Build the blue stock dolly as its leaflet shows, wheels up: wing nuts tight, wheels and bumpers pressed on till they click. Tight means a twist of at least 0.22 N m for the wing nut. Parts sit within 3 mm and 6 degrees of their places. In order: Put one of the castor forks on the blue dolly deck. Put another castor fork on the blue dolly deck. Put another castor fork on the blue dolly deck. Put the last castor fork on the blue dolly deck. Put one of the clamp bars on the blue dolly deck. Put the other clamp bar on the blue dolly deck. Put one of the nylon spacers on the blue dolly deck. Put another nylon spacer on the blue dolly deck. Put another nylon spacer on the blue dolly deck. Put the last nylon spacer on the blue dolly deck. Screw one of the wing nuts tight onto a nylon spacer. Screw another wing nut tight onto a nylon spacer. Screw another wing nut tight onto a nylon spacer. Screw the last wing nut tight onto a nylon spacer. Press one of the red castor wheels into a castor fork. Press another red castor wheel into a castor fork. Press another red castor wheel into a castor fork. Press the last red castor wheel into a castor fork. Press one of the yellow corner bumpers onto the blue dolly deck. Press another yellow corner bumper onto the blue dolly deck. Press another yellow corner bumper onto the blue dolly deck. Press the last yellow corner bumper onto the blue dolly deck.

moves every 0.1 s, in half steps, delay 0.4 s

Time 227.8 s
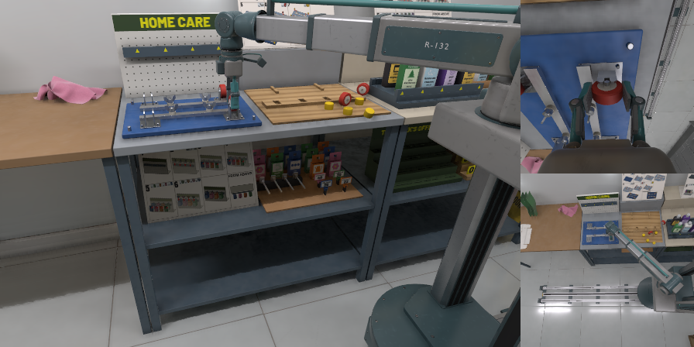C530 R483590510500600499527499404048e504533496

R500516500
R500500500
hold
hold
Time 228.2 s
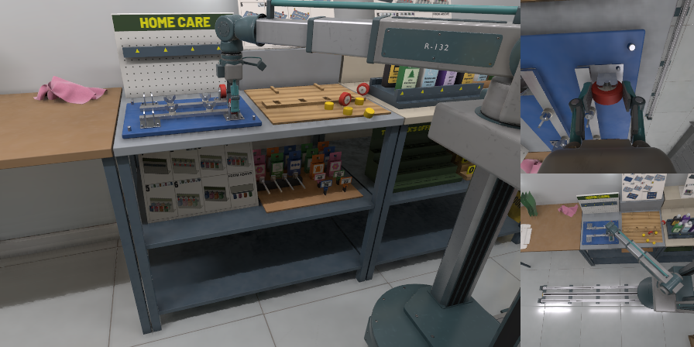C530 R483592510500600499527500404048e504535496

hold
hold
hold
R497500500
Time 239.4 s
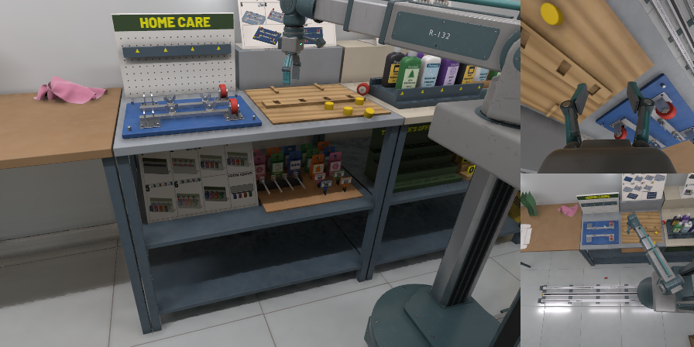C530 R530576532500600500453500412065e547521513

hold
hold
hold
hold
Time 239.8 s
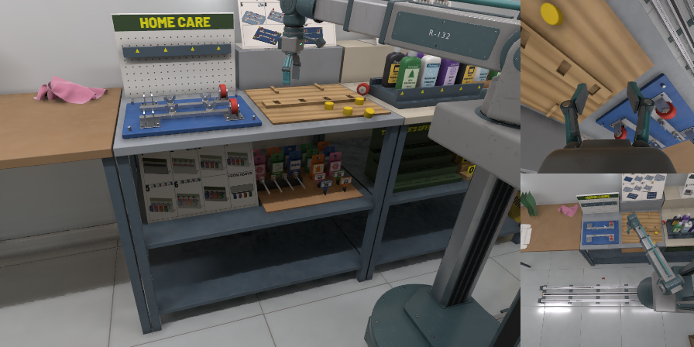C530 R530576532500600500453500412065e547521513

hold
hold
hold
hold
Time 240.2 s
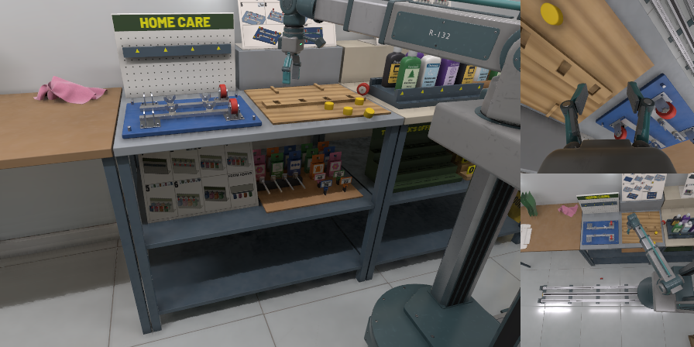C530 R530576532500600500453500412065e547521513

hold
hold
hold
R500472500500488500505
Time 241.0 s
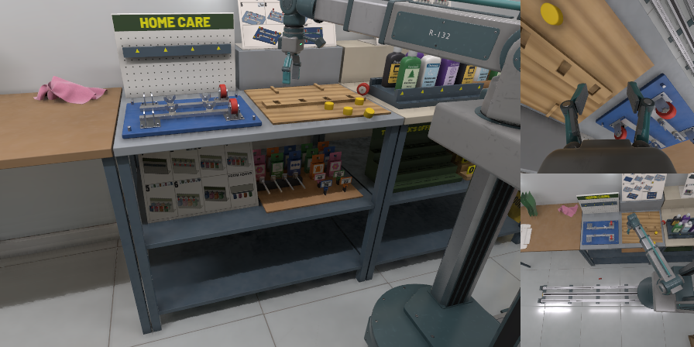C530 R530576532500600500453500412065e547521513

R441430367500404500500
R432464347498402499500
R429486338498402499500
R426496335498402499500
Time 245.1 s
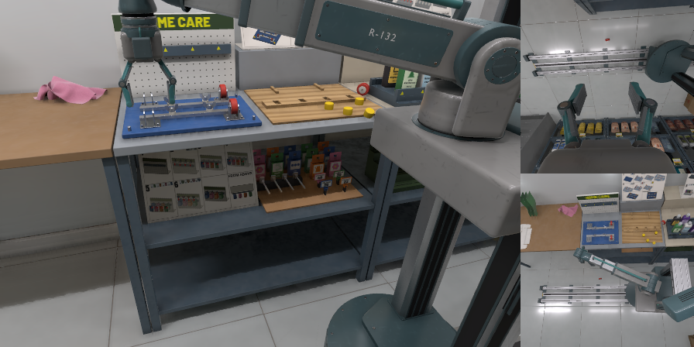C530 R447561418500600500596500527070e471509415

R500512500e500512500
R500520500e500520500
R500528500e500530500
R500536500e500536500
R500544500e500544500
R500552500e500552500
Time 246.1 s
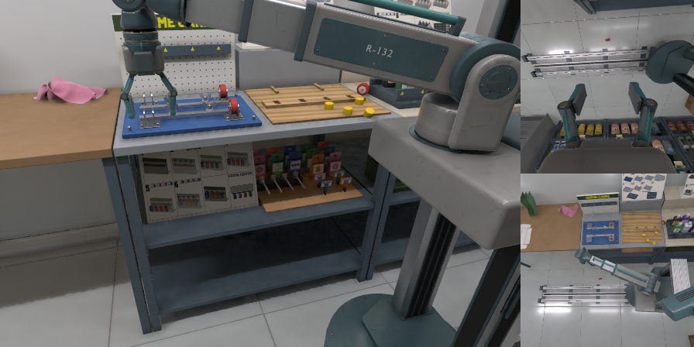C530 R446568418500600500596500527070e471515415

R500556500e500556500
R500556500e500556500
R500554500e500554500
R500552500e500554500
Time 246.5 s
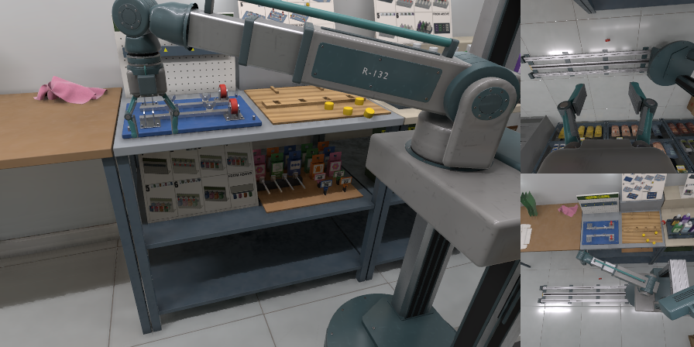C530 R446579418500600500596500527070e471525415

R500554500e500554500
R500554500e500554500
R500556500e500556500
R500558500e500558500
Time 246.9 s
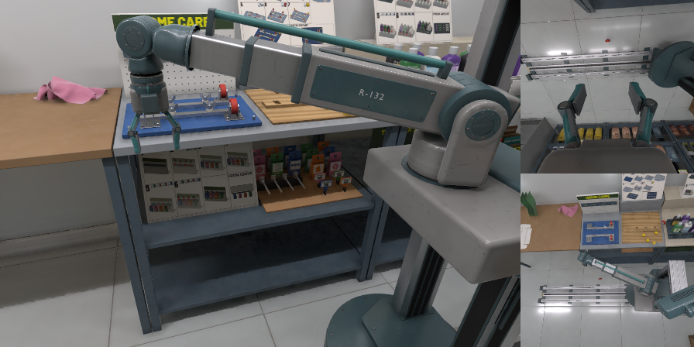C530 R446588418500600500596500527070e471534415

R500556500e500556500
R500554500e500554500
R500550500e500552500
R500554500e500554500
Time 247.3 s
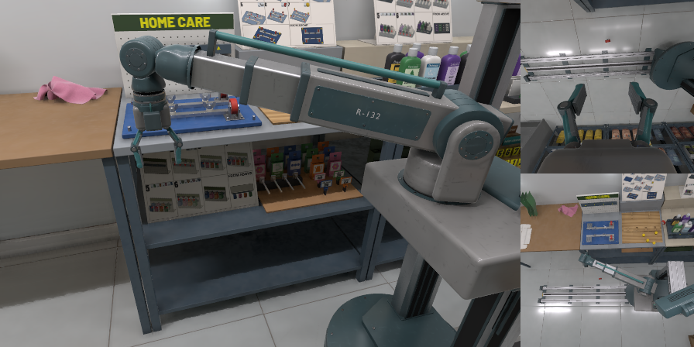C530 R446597418500600500596500527070e471543415

R500554500e500554500
R500554500e500554500
R500556500e500556500
R500558500e500558500
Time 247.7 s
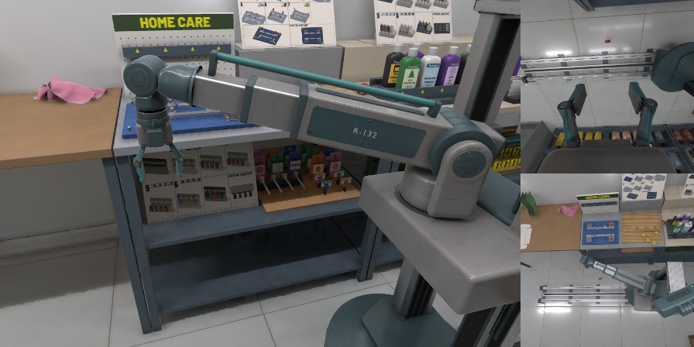C530 R446606418500600500596500527070e471553415

R500556500e500556500
R500552500e500554500
R500556500e500556500
R500558500e500558500
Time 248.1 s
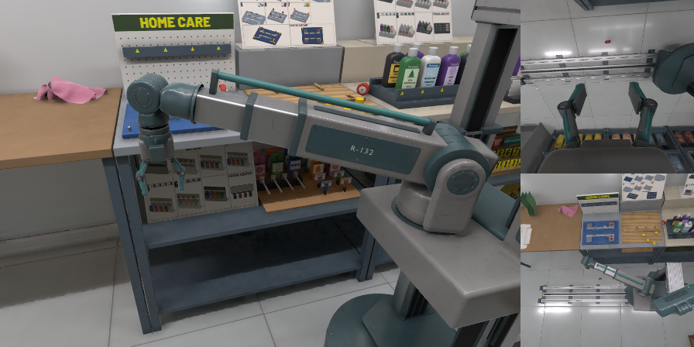C530 R446615418500600500596500527070e471562415

R500558500e500558500
R500556500e500556500
R500556500e500556500
R500556500e500556500
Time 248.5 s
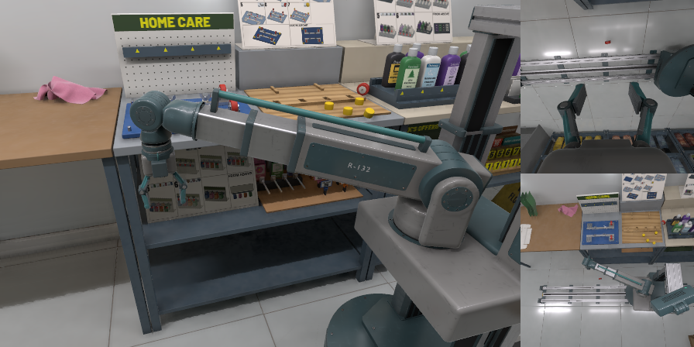C530 R446625418500600500596500527070e471571415

R500556500e500556500
R500556500e500556500
R500556500e500556500
R500556500e500556500
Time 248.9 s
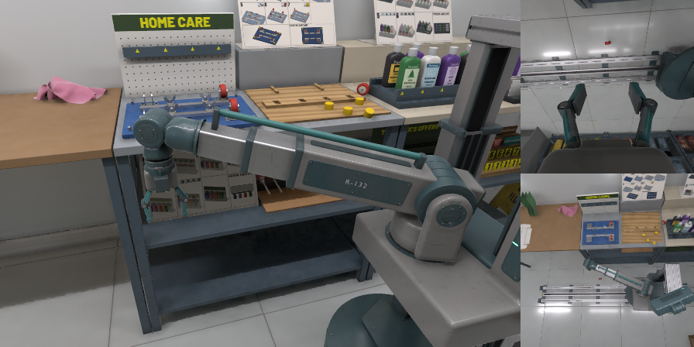C530 R446634418500600500596500527070e471581415

R500556500e500556500
R500552500e500554500
R500548500e501548498
R500540500e500542500
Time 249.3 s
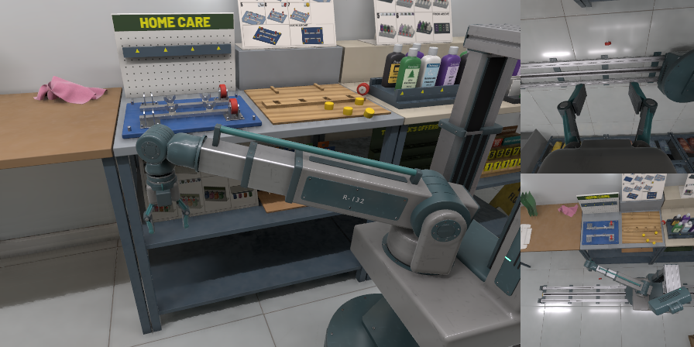C530 R446643418500600500596500527070e471590415

R500532500
R500522500e500522500
hold
hold
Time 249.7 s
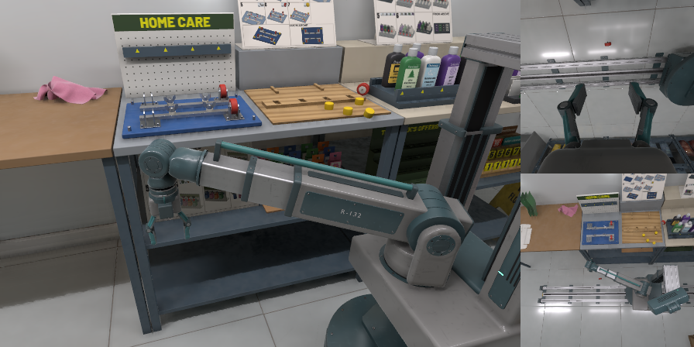C530 R446652418500600500596500527070e471599415

hold
hold
R500524500
R500552500
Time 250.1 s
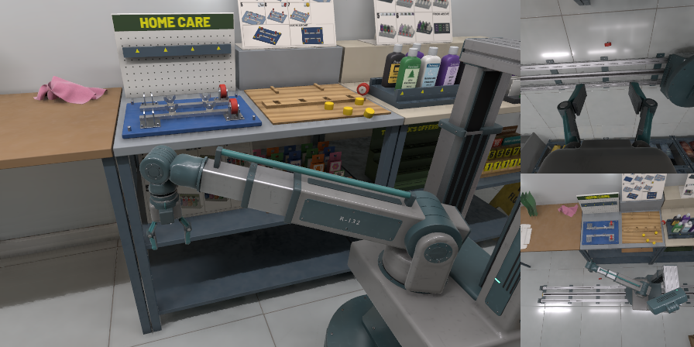C530 R446655418500600500596500527070e471603415

R500596500
R500630500
R500654500
R502664501
R502668501
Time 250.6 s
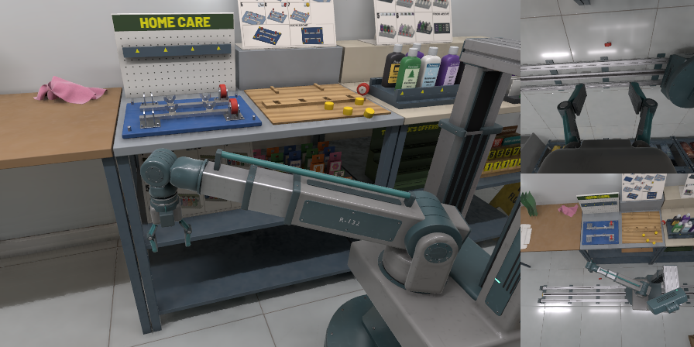C530 R446659418500600500596500527070e471606415

R502670501
R501670498
R501670498
R501668498
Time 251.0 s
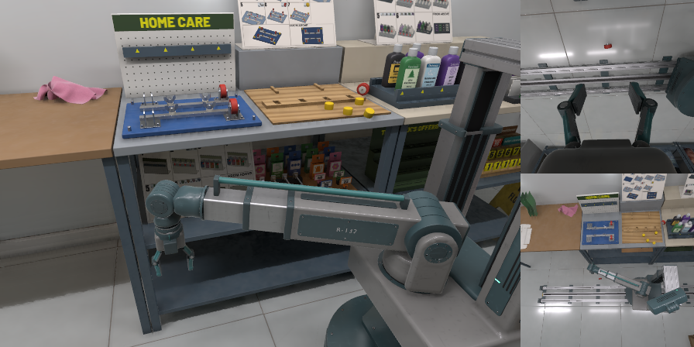C530 R446682418500600500596500527070e471626415

R500668500
R500668500
R500670500
R502670501
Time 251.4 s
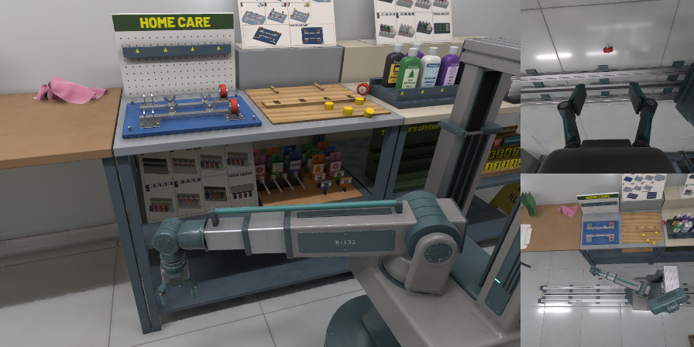C530 R446711418500600500596500527070e471650415

R502666501
R500652500
R500634500
R500602500
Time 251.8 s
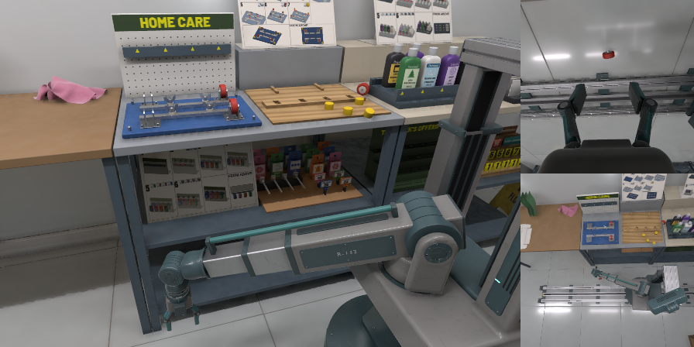C530 R446739418500600500596500527070e470674415

R501572498
R500542500
R500524500
hold
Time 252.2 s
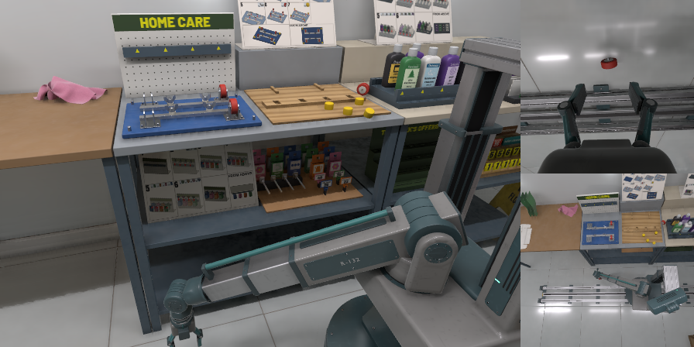C530 R446765418500600500596500527070e468697415

hold
R500502500
hold
hold
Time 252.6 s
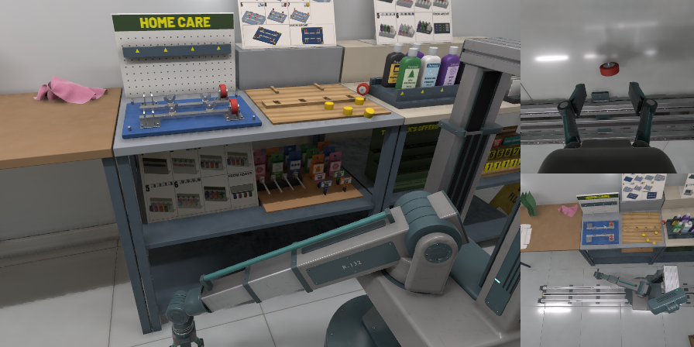C530 R446775418500600500596500527070e468705415

R503516500500496500495
R506534499500490500500
R508556499500482500500
R510568497500478500505
R508562499500482500500
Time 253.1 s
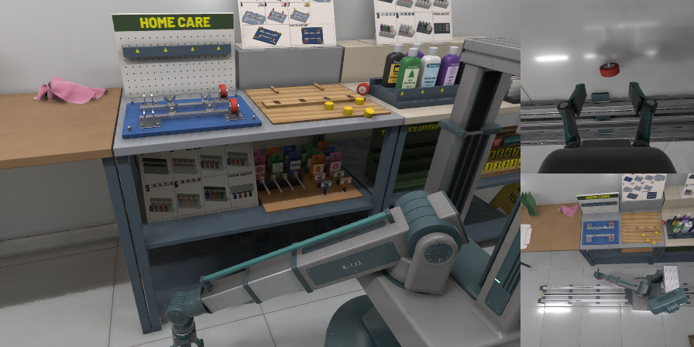C530 R446776418500600500596500527070e468706415

R507548498
R503528500
R500518500
hold
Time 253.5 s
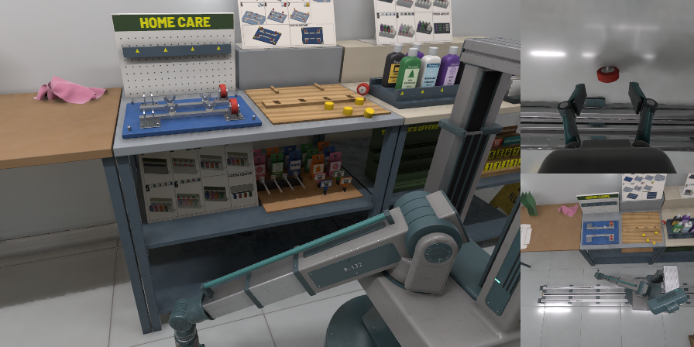C530 R448785418500600500593500536070e468713415

R500504500
hold
hold
hold
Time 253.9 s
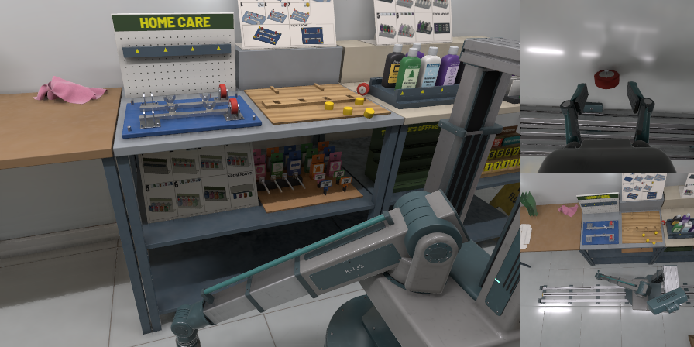C530 R448790418500600500592500539065e469718415

R500520500
R500538500
R500552500
R499550502
R500538500
R500522500
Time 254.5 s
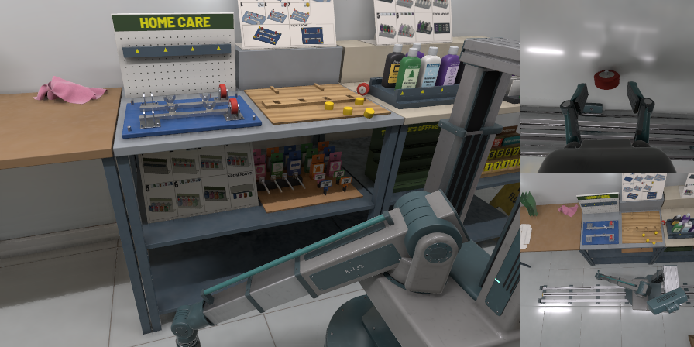C530 R448791418500600500592500539065e469719415

R500510500
hold
R500502500500500500460
R500500500500500500460
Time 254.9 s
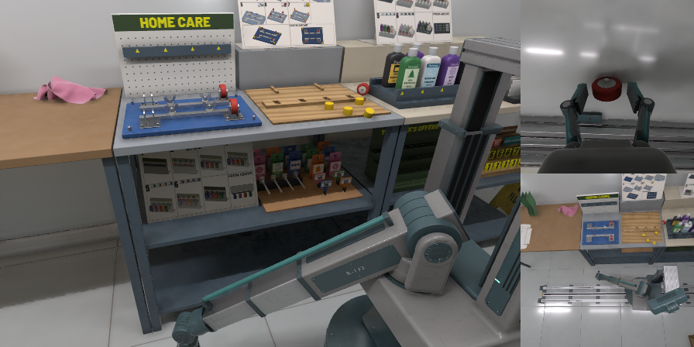C530 R448799418500600500592500539065e468727415

R500500500500500500460
R500500500500500500460
R500500500500500500460
R500500500500500500490
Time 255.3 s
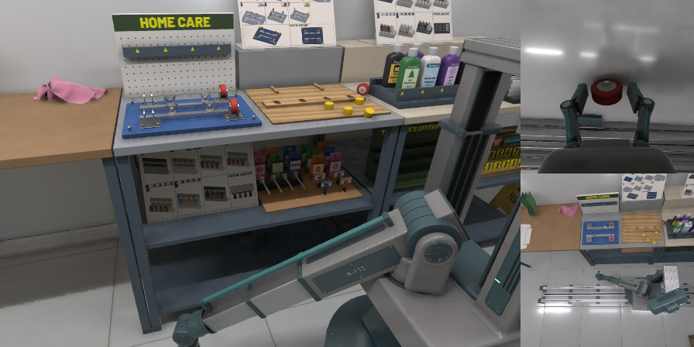C530 R448800418500600500592500539065e468728415

R500500500500500500490
R500500500500500500490
hold
hold
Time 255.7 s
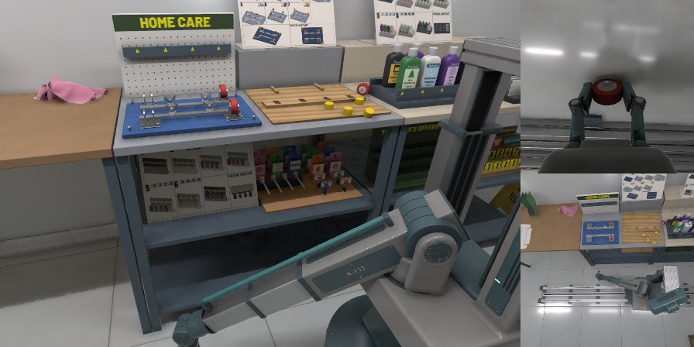C530 R448800418500600500592500539048e468728415

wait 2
R500478500
R500450500
R500406500
R500372500
R497348500
R497338500
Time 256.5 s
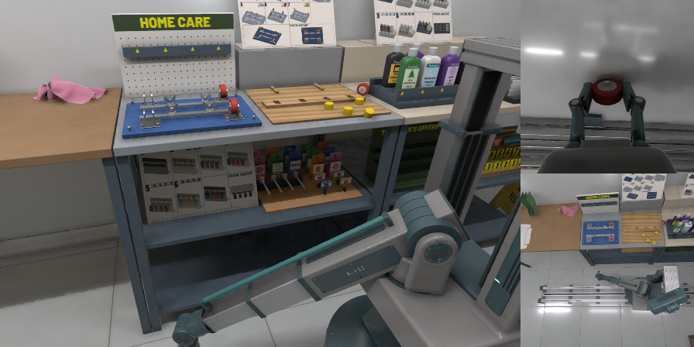C530 R448798418500600500592500539048e468727415

R494334501
R494334501
R494334501
R494332501
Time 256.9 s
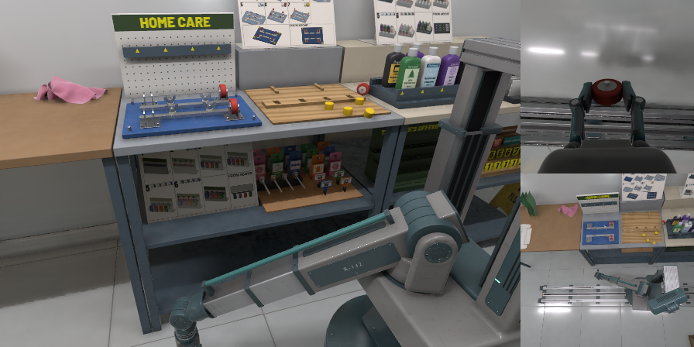C530 R448777418500600500592500539048e469711415

R497332500
R497332500
R500334500
R500332500
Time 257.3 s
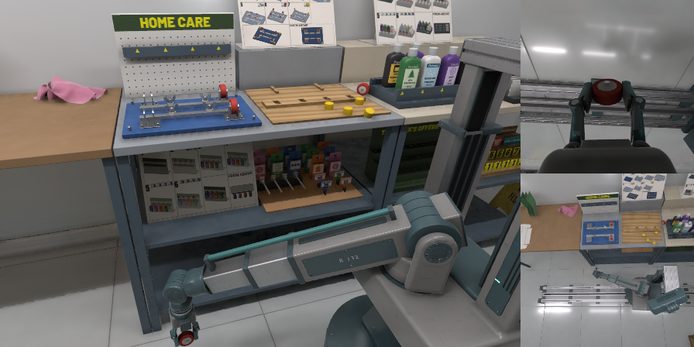C530 R447750418500600500592500539048e470686415

R500332500
R500332500
R500332500
R500332500
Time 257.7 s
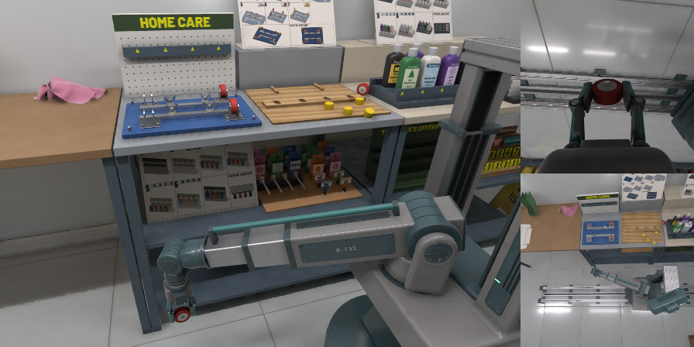C530 R447721418500600500592500539048e471662415

R497334500
R497336500
R497350500
R500368500
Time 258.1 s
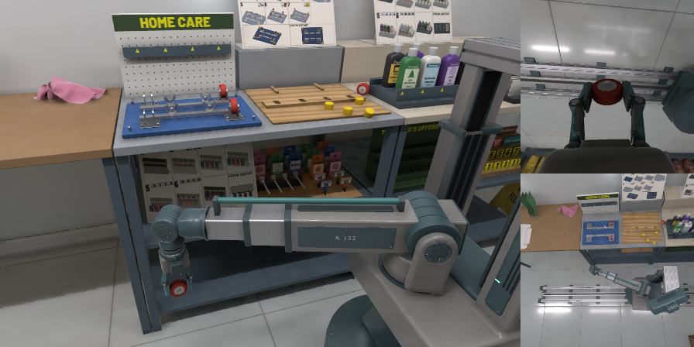C530 R447693418500600500592500539048e472638415

R500400500
R500430500
R497460500
hold
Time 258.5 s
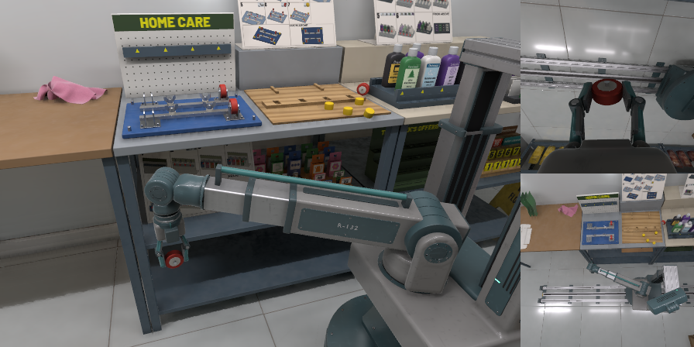C530 R447667418500600500592500539048e472615415

hold
hold
R500500500
hold
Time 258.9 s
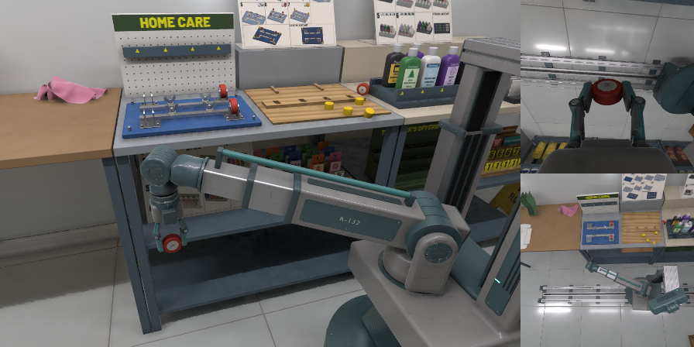C530 R447655418500600500592500539048e471603415

R500498500
R500494500
R500486500e500486503
R500478500e500478503
R500468500e500468503
R500462500e500462503
R500452500e500452500
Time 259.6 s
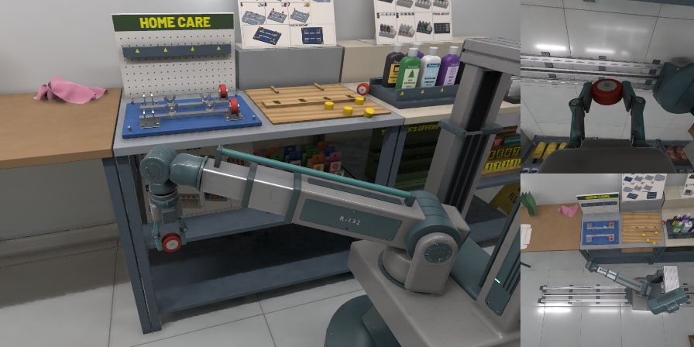C530 R447655418500600500592500539048e471603415

R500444500e500444503
R500436500e499438502
R500430500e499432502
R500432500e499434502
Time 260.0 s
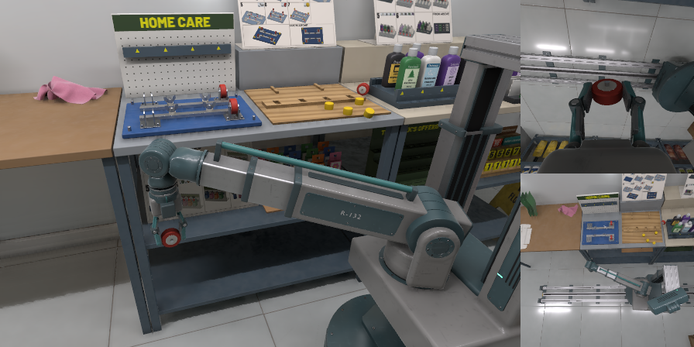C530 R447650418500600500592500539048e471598415

R500436500e499436502
R500438500e500438503
R500440500e500440503
R500442500e500442503
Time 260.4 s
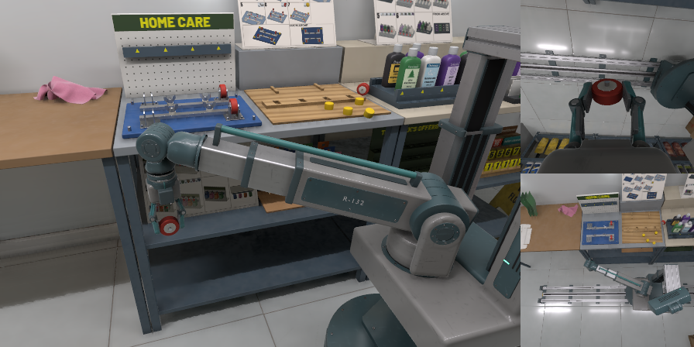C530 R447640418500600500592500539048e471588415

R500442500e500442503
R500442500e500442503
R500444500e500444500
R500448500e500446500
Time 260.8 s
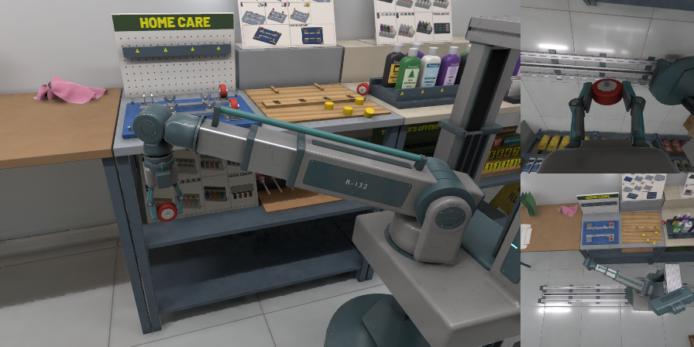C530 R447629418500600500592500539048e471577415

R500446500e500446503
R500446500e500446500
R500446500e500446500
R500444500e500444503
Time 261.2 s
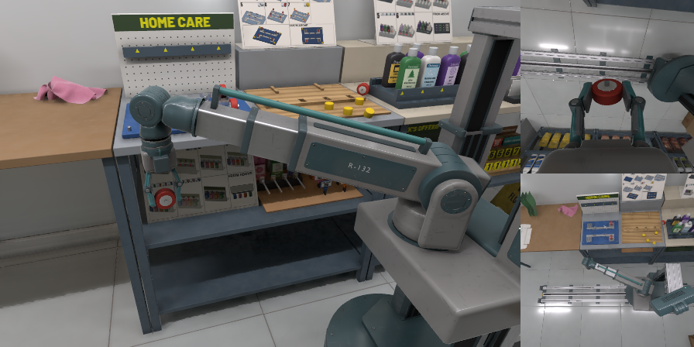C530 R447620418500600500592500539048e471568415

R500444500e500444503
R500446500e500446503
R501448498e502448501
R501450498e502450501
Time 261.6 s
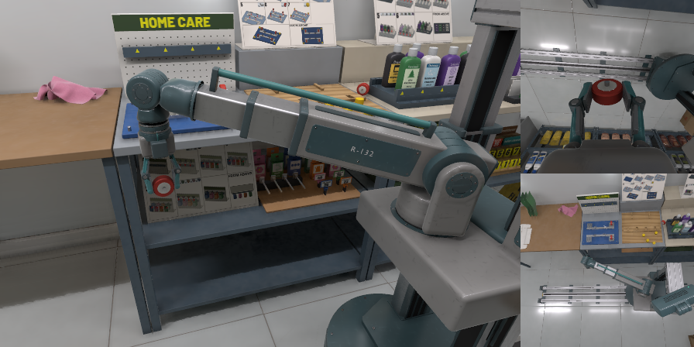C530 R447611418500600500592500539048e471559415

R500450500e500450500
R500450500e499450502
R500444500e499444502
R500440500e500440500
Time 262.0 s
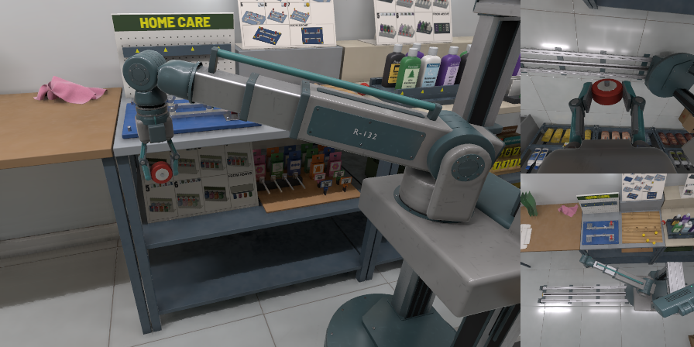C530 R447602418500600500592500539048e471550415

R500440500e500440503
R500440500e499440502
R500440500e500440503
R500440500e499440502
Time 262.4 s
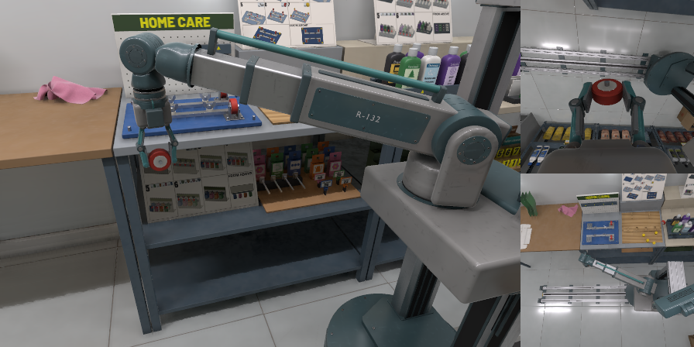C530 R447593418500600500592500539048e471541415

R500442500e499442502
R500442500e499442502
R500440500e499440502
R500438500e499440502
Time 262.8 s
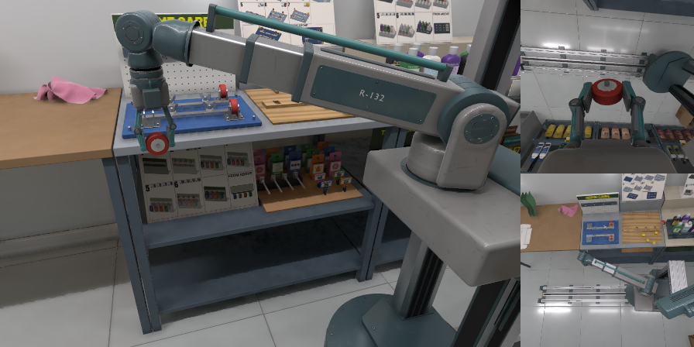C530 R447583418500600500592500539048e471531415

R500442500e499442502
R500448500e499448502
R500454500e500452500
R500462500e502460501
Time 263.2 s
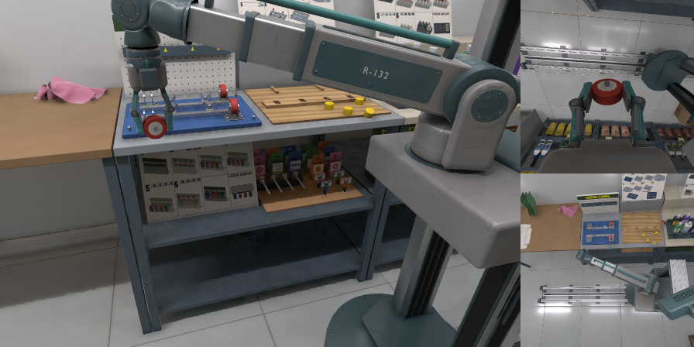C530 R447573418500600500592500539048e471521415

R500470500e502468501
R500478500
hold
hold
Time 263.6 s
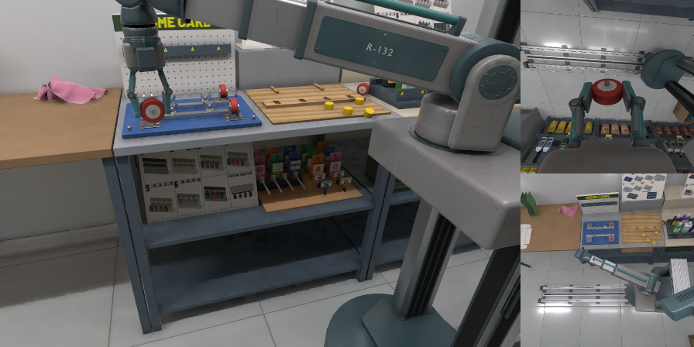C530 R447564418500600500592500539048e471512415

hold
hold
R497482510500492500500
R491468528500480500500
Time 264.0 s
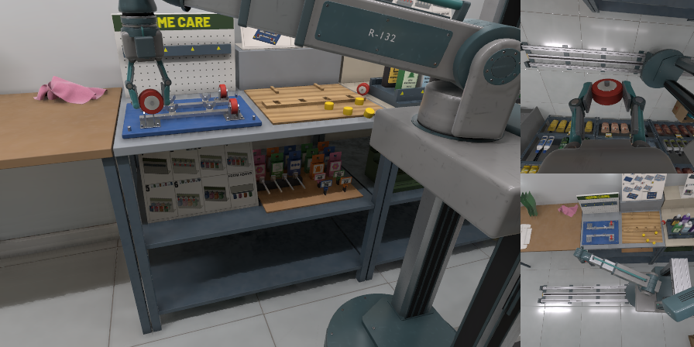C530 R447560418500600500592500539048e471508415

R476470570498460499500
R460488609498440499500
R450510638500426500500
R447524649500420500500
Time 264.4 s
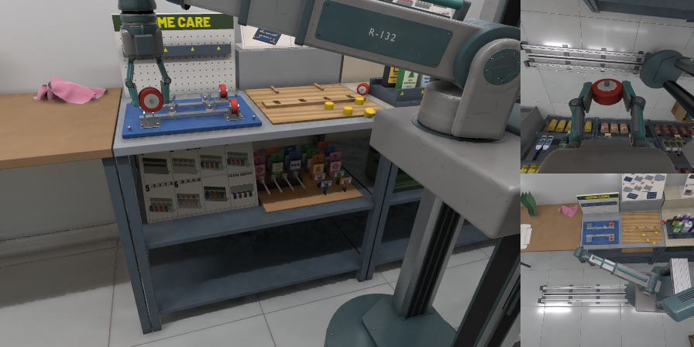C530 R446559419500600500591500541048e471508415

R447530652502420501500
R447532654502418501500
R446534656502418501500
R447534654500418500500
